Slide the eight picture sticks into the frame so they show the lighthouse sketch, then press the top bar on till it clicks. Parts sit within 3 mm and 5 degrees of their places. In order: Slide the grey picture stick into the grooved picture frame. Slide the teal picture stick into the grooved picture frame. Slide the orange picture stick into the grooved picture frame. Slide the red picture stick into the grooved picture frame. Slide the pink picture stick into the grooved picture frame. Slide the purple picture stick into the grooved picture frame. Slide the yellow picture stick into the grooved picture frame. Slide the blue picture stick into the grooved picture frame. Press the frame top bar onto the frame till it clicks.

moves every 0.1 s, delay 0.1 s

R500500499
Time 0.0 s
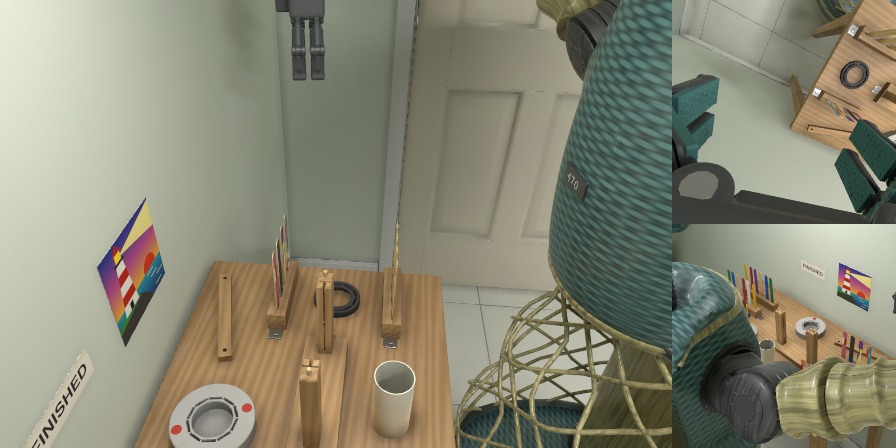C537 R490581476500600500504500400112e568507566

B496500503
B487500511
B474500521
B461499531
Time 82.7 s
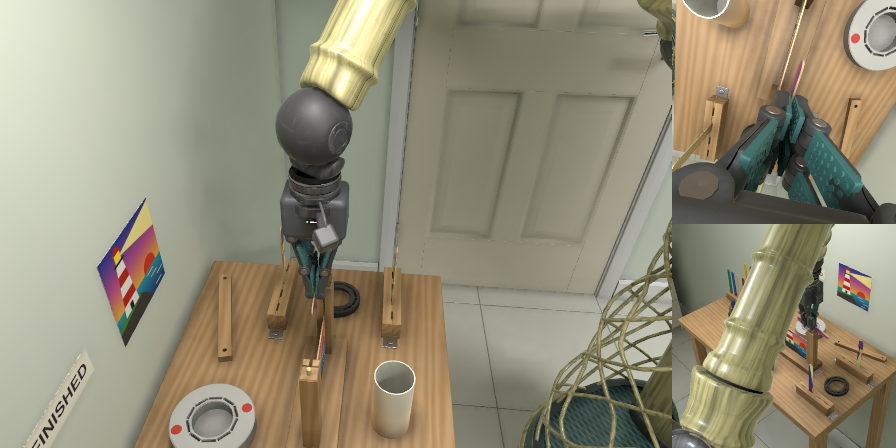C537 R495624388501600500401501512001e556479445

hold
R501498499
R501491497
R501486491
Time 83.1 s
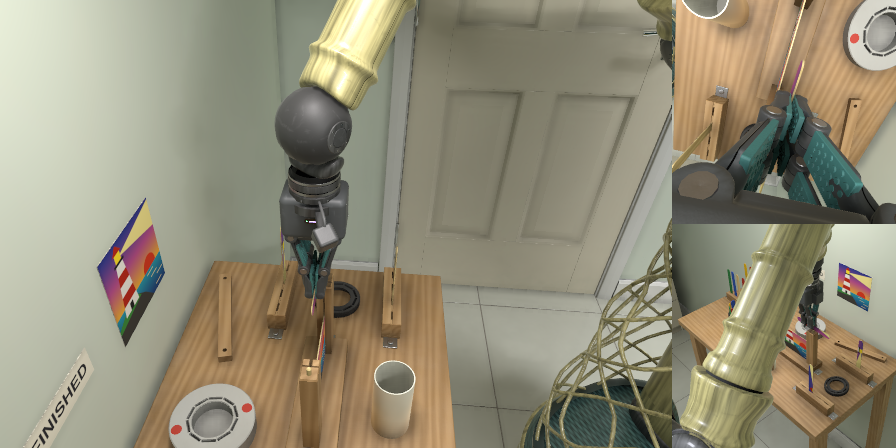C537 R495624388501600500401501512001e556479445

R501490477
R500496465e499506478
R500500460e498509475
R501503466e498509477
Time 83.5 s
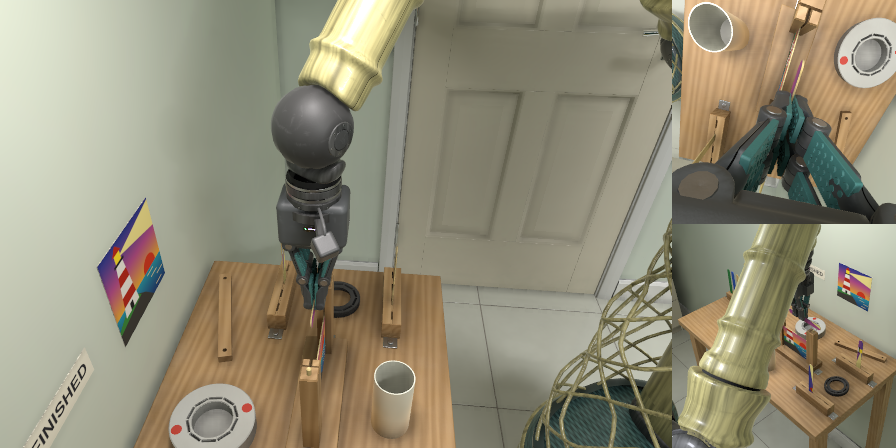C537 R494620377501600500401501512001e557479439

R501507479
R500509491
R500507497
hold
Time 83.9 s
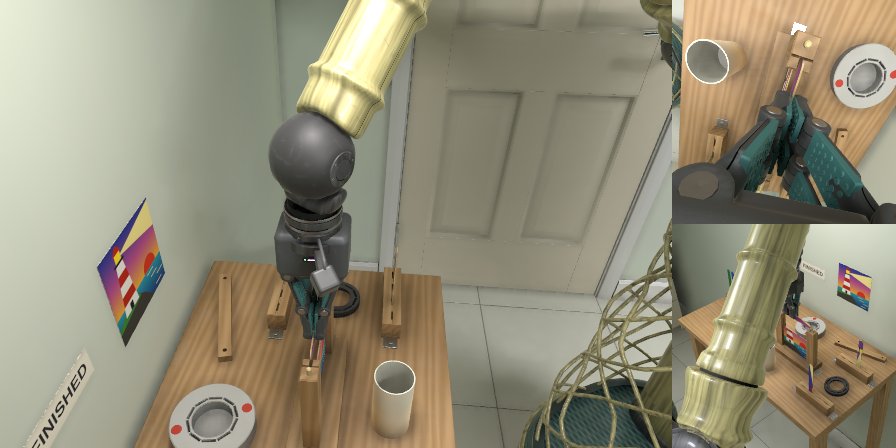C537 R495623369501600500401501512001e556483432

hold
hold
hold
R500503500
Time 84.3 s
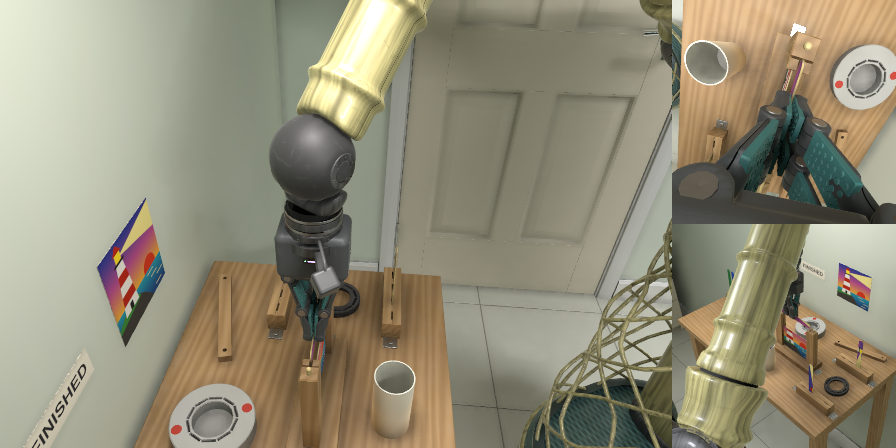C537 R495623369501600500401501512001e556483431

R500507500
R500511500500499500500
R500516500
R500523500
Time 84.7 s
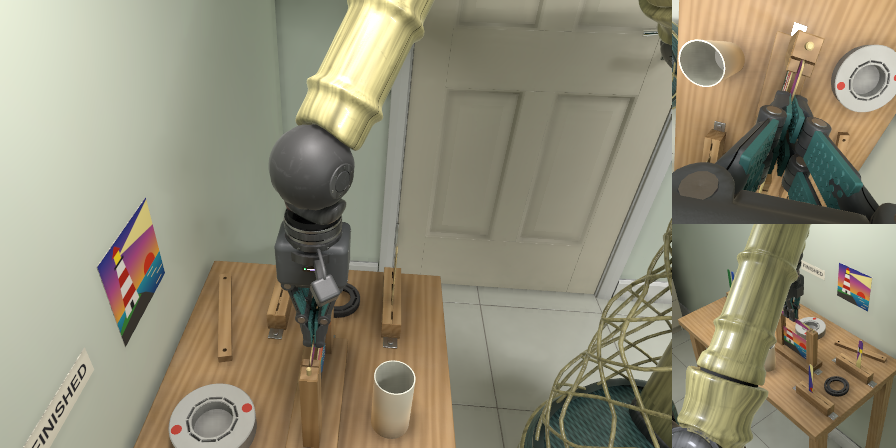C537 R494627369501600500401501511001e555484431

R500528500e490516494
R500524500e491514496
R501515500e494509497
R501506500
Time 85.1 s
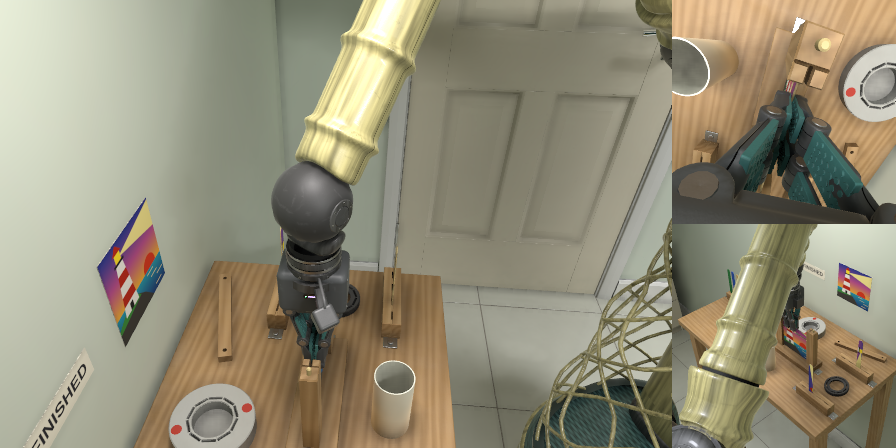C537 R494637369501600500401501511001e552490428

hold
hold
R500500499500500500516
hold
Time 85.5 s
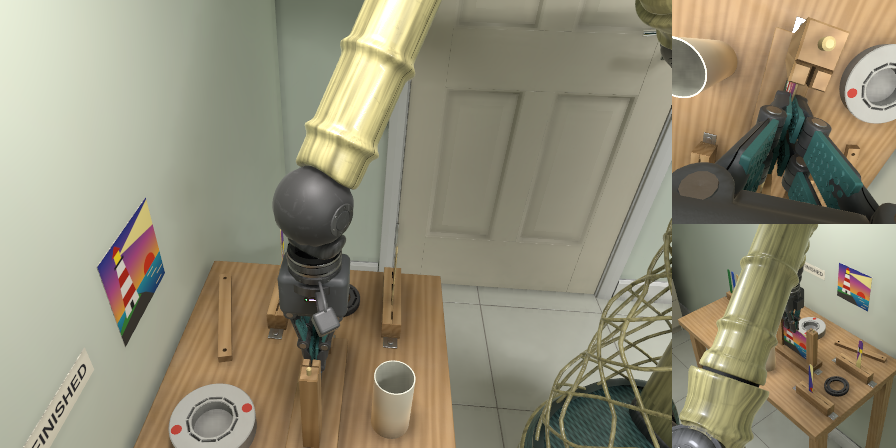C537 R495638369501600500401501511003e551491428

hold
R501500500
R501498500
R500488500
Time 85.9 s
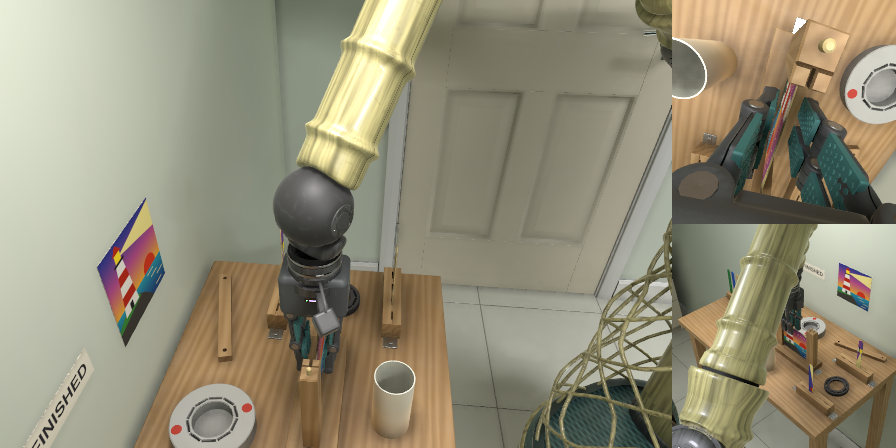C537 R495638369501600500401501511022e551491427

R500475500
R500460501e512479514
R499453505498500500500e512476524
R494463521492500500500e505480547
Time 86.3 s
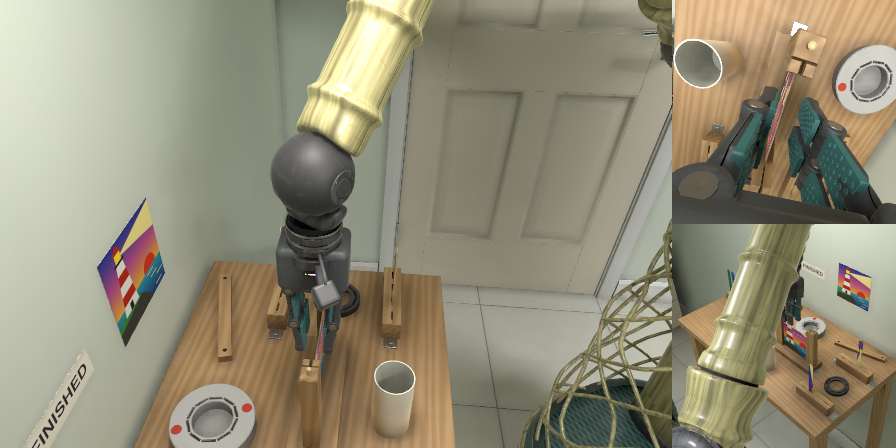C537 R494625369500600499401500511022e554485430

R489480537486500501514e496489568
R486493548483500501500e494495575
R486498551482500502500e496500572
R487500548481500502500e497506573
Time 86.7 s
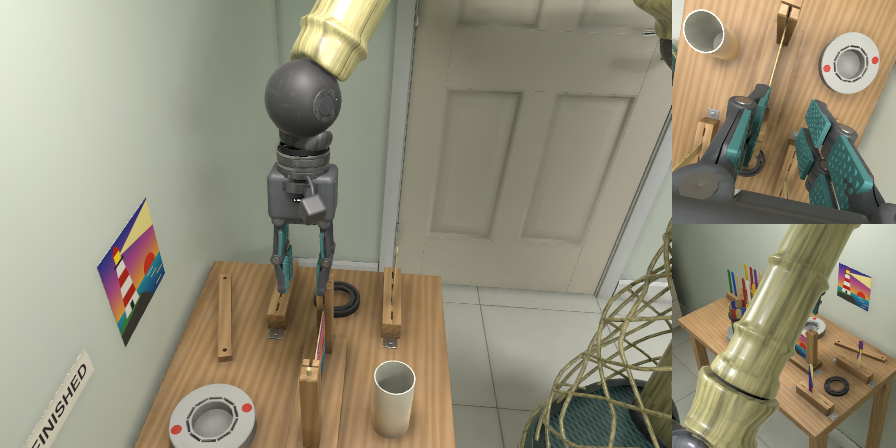C537 R490617386498598478401501511036e555479456

R486500549481500502500e498514578
R485500550481500502500e499521581
R485501551481500502500e502528583
R486502549482500502500e505534579
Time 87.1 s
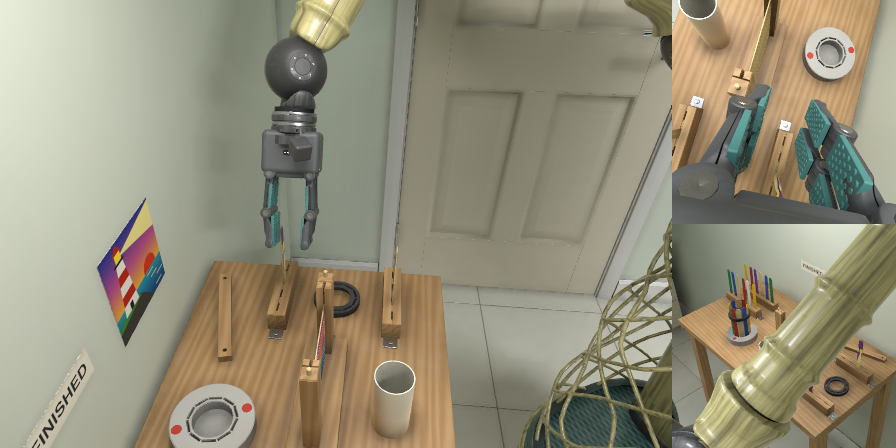C537 R484617407495587451401501511036e555485490

R488506547482500502500e506541575
R490519538485500501500
R492534528489500501500
R495535514
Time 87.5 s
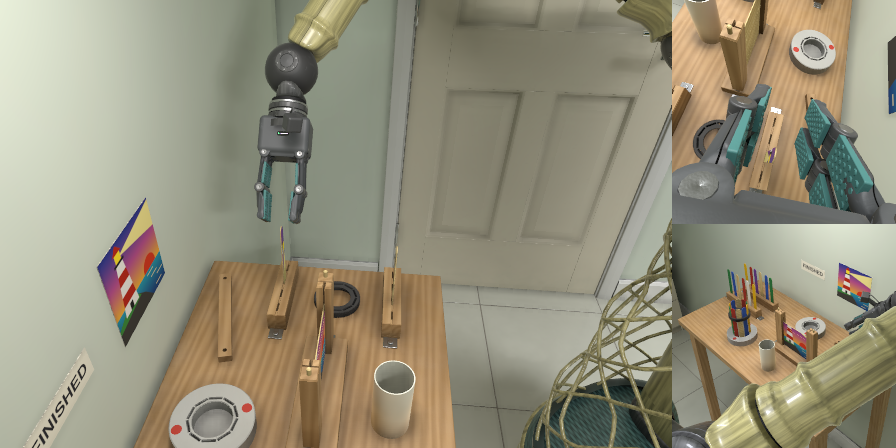C537 R480623426493573432401501511036e556502521

R499526504498500500500
R502512498
hold
hold
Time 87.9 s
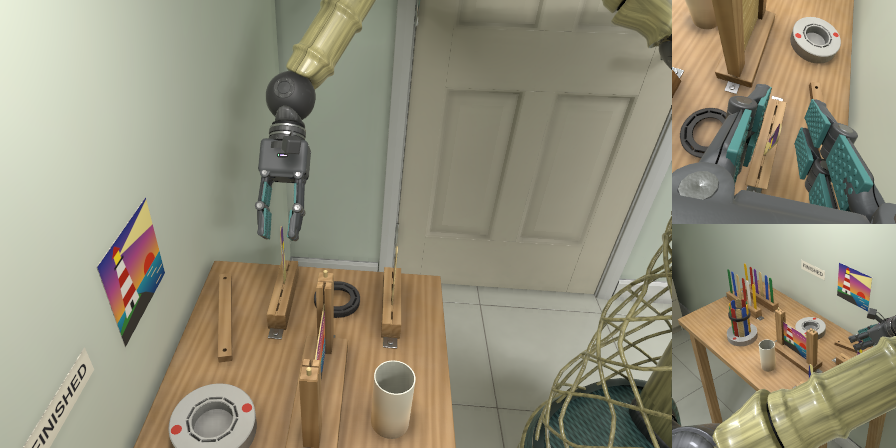C537 R479633429493570429401501511036e554515528

hold
R500499500500500500479
R501498499500500500464
hold
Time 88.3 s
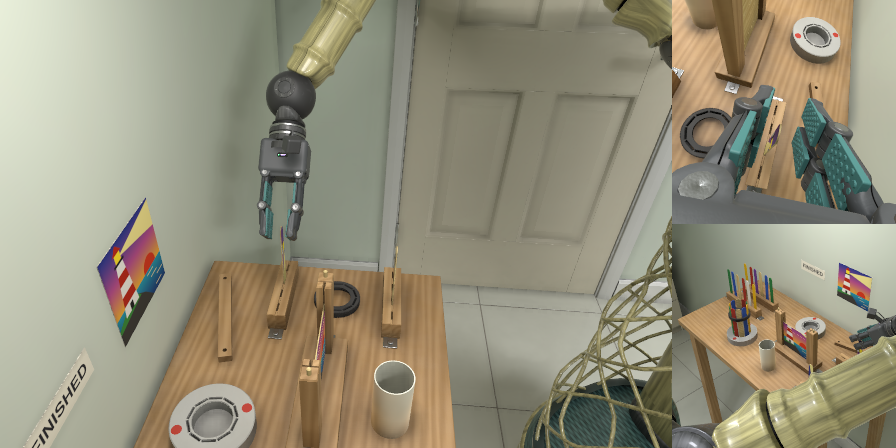C537 R479633429493570429401501511020e554515528

hold
hold
R500498500
R500488500
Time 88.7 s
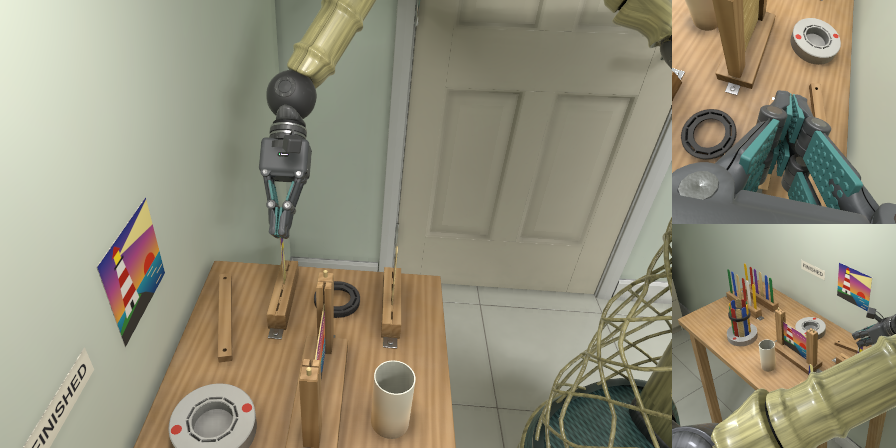C537 R479633428493570429401501511000e554514528

R500475499
R501464499501500501500
R501457499
R500449500e519469499
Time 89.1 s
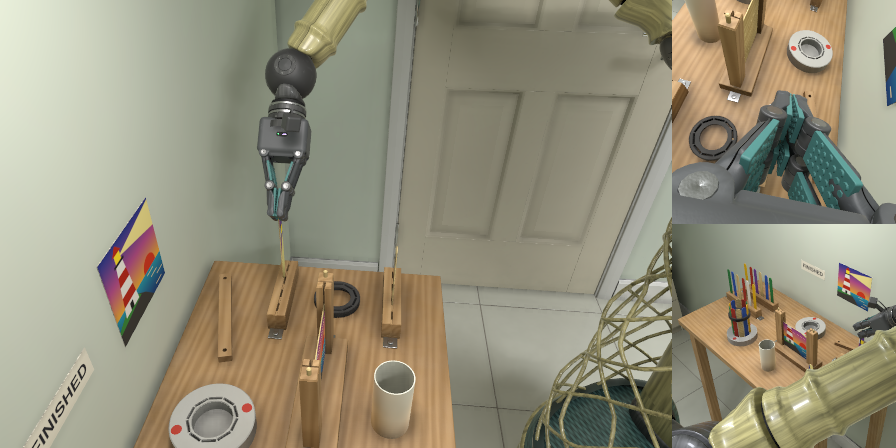C537 R479621428492570429401500511000e557508528

R500445499
R501445498501500499500
R501447493503500499500e519463485
R503463482510500499500e510462468
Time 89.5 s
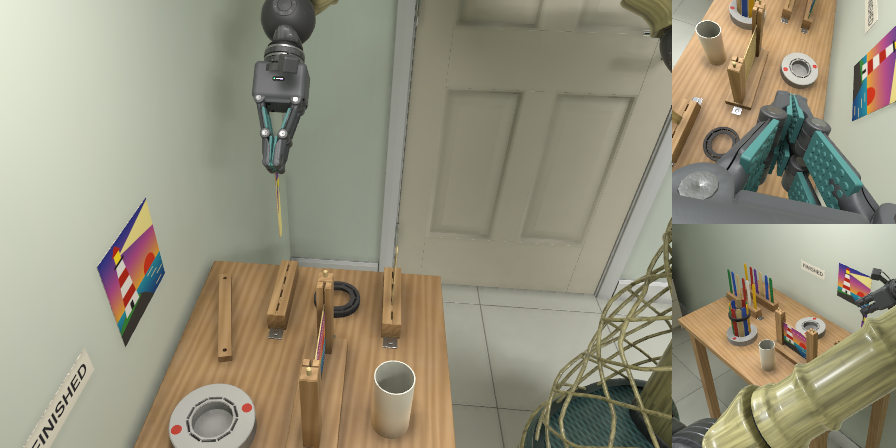C537 R479598428492571430401501512000e566493526

R505481472516500499500e502462450
R505495466519500498500e497466439
R506503465520500498500e494474436
R506506467520500498500e493479436
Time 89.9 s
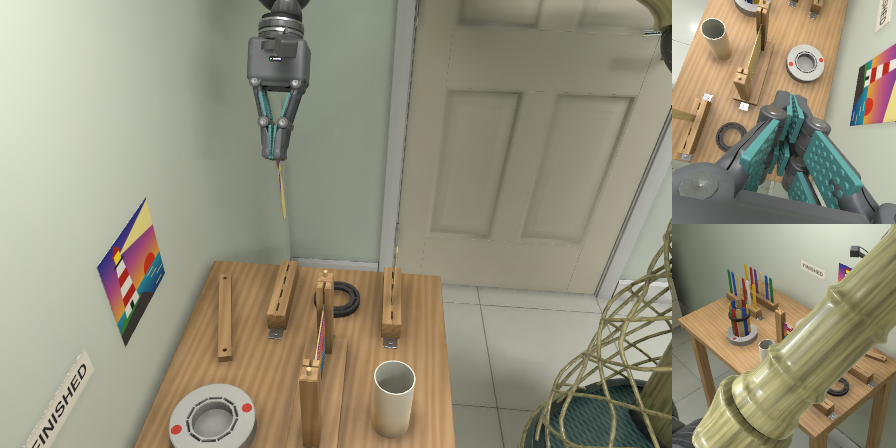C537 R481590416495586449401501511000e568478507

R506507469519500498500e496481432
R507510469519500498500e499482422
R507511470519500498500e502487418
R507512471520500498500e503493417
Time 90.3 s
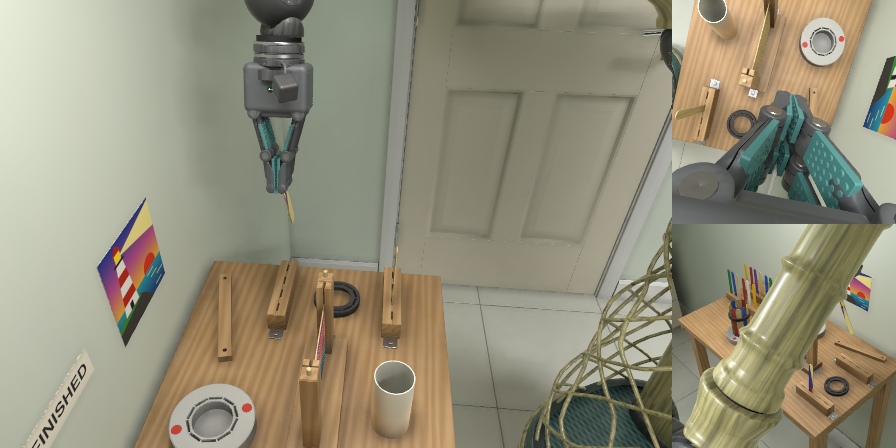C537 R483594403498597476401501511000e566469477

R506513473520500499500
R507516474519500499500
R507517475519500498500
R507518476520500498500
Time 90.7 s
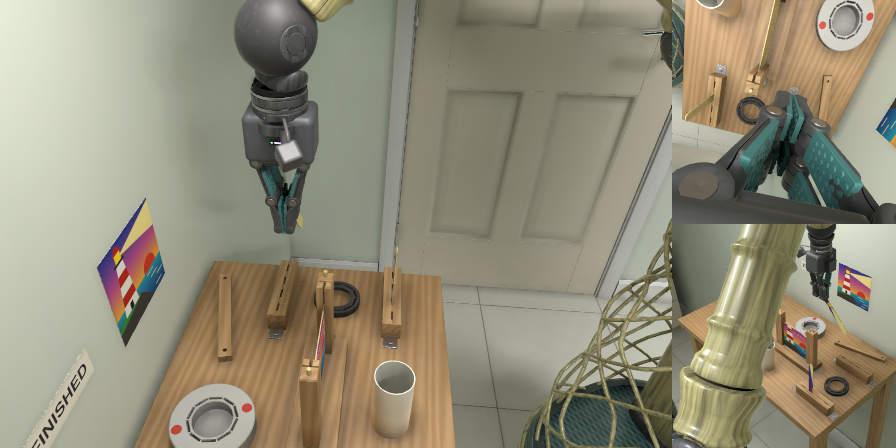C537 R486600391501600505401500512000e567468441

R507519478520500498500e504523433
R507520480519500498500
R507520482519500498500
R508522483520499498500
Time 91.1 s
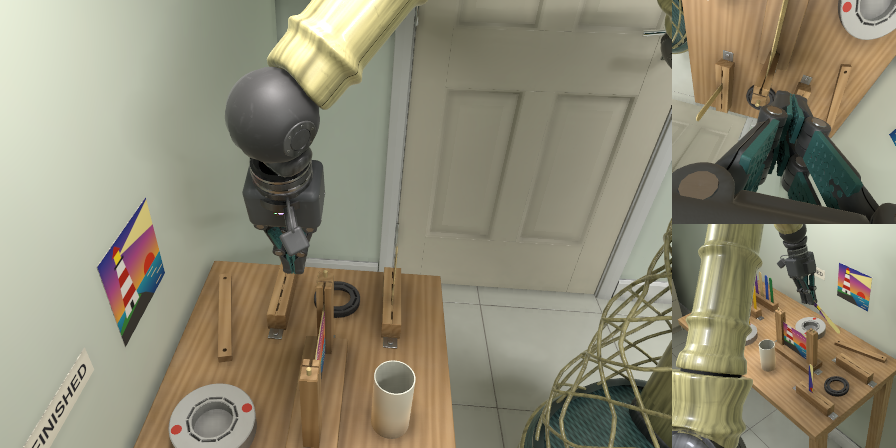C537 R488608382505594534401501512000e569478412

R508522484520499498500e502537451
R508522486519500499500e494538465
R508523490518500499500e487538478
R507525493515500498500e485536486
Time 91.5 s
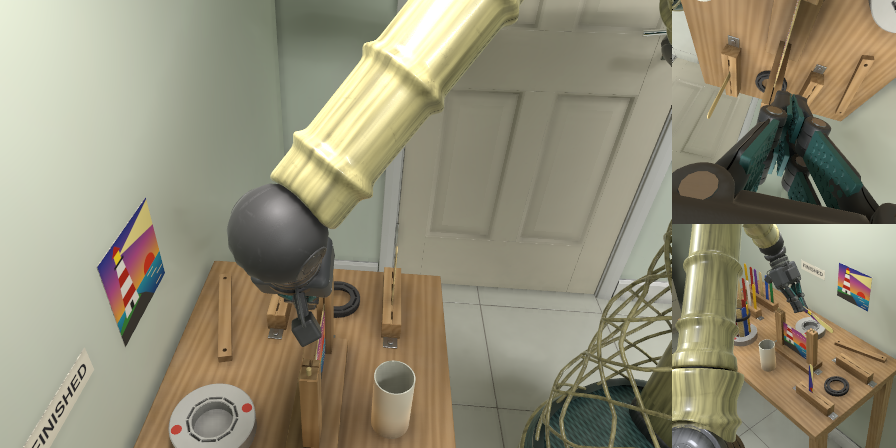C537 R492618376507580560401500512000e568494391

R504525495511500499500e488532487
R502522498506500500500
R502517500
R501508500
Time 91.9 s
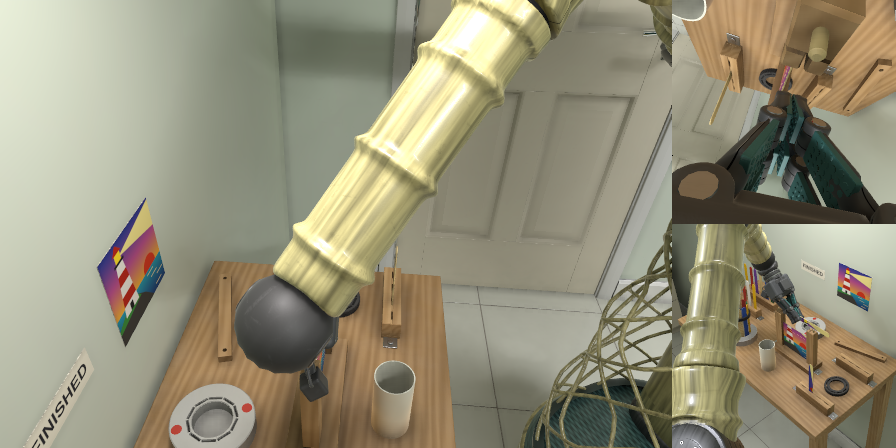C537 R493628374509570571401500512000e563508386

R500502500499500500538
hold
hold
hold
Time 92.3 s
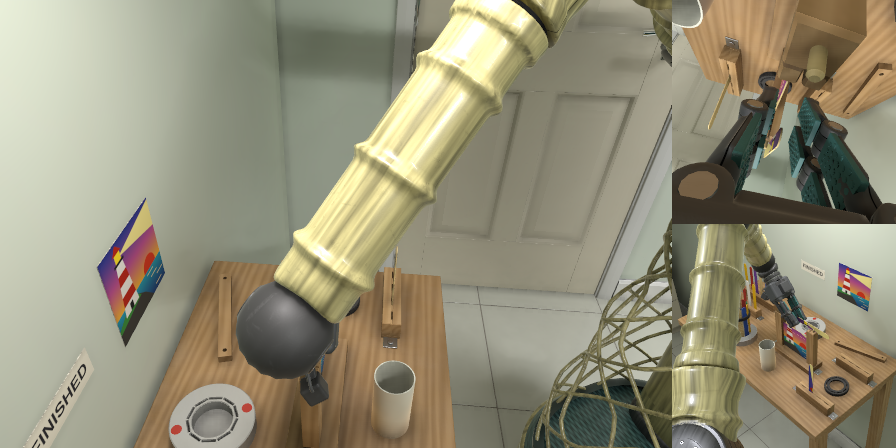C537 R493630374509571570401501512037e563509385

hold
hold
R500500501
R500499504494500500500
R501497507488500501500
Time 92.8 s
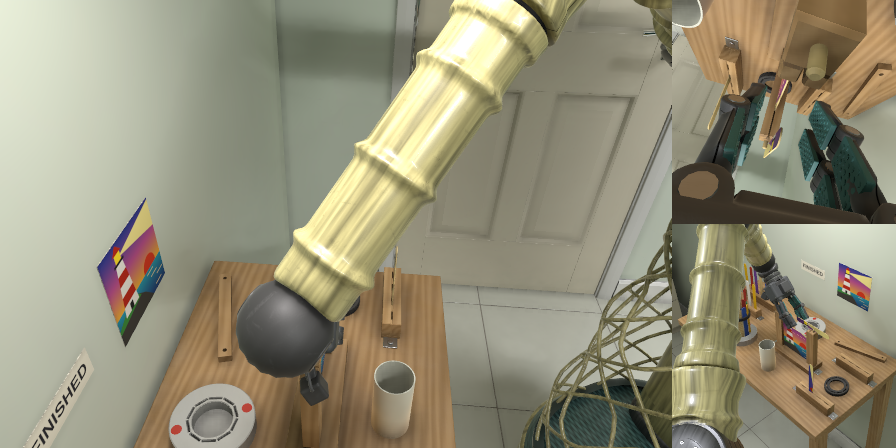C537 R493630374509571570401501512044e563509385

R501494510484500502500
R502494511482500502500e496465540
R502495511481500502500
R501495512481500502500
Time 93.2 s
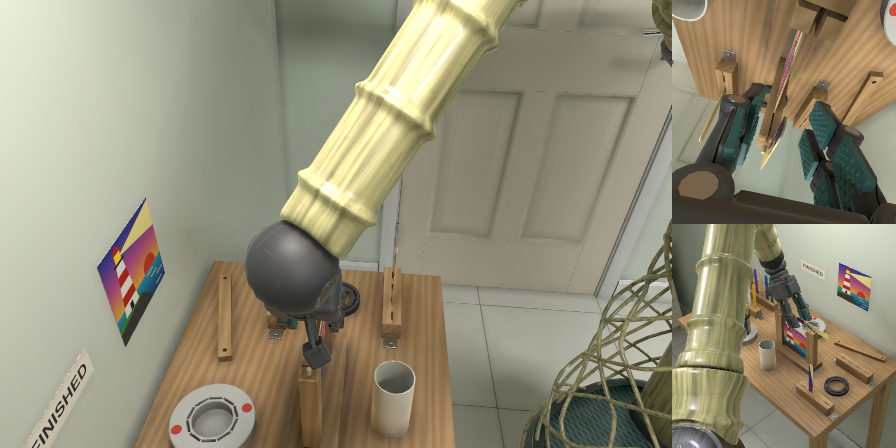C537 R494628378506585553401500511044e562496398

R501494512481500502500
R501494513481500501500
R501496513481500501500e491481557
R501496513481501502500e491484560
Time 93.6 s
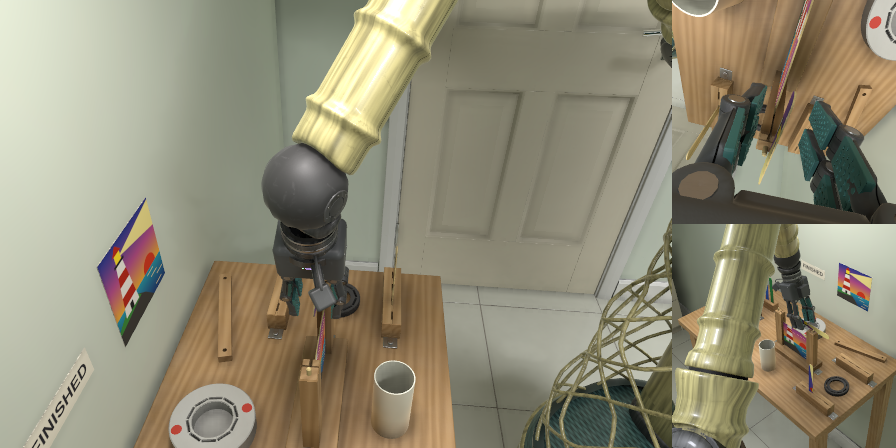C537 R494626383503596527401500511044e560484418

R502496512483501502500
R502496510486500501500
R501498505
R500500501498500500500
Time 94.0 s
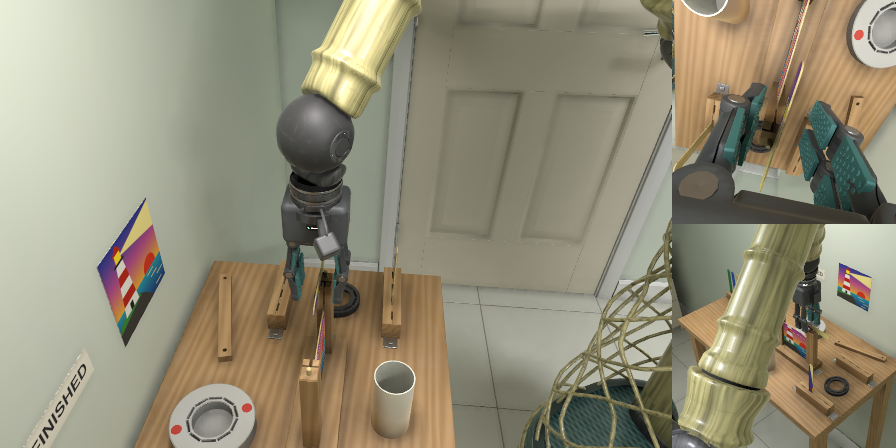C537 R495624388500600502401500511044e557479441

hold
hold
R501499501500500499471
R501500501500500499460
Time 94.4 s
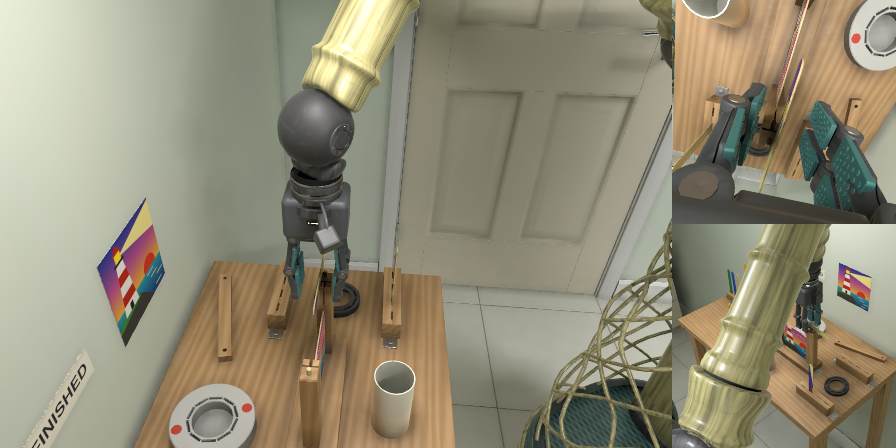C537 R495624388500600500401500511044e557479443

R500500500500500500460
R500500499500500500468
hold
R500499500
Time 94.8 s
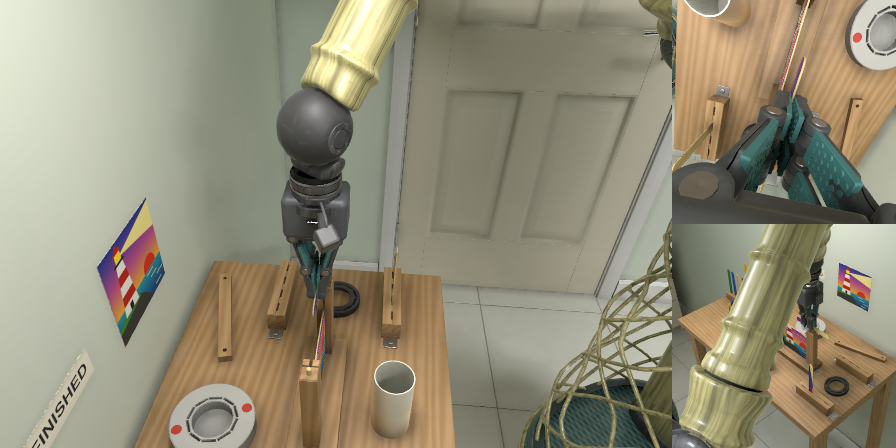C537 R495624388501600500401501511001e557479443

R500493498
R501487493
R501488480
R500494468e500504481
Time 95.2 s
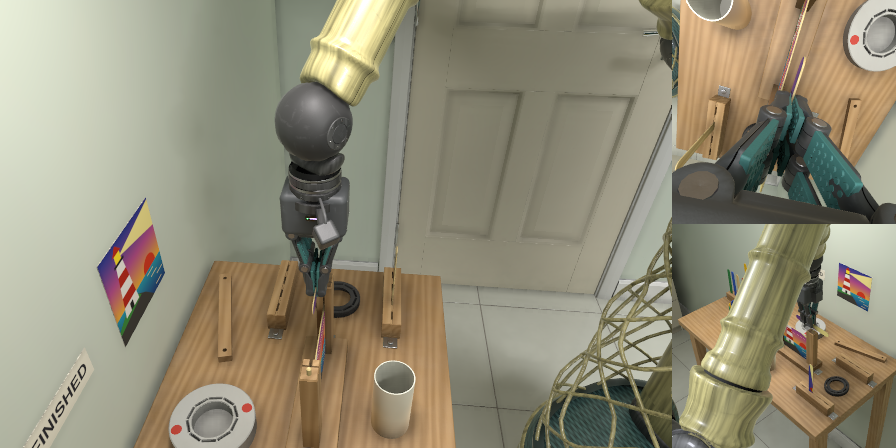C537 R495622387501600500401501511001e558478443

R499500462e498509477
R499502463e498510476
R500506476
R501509488
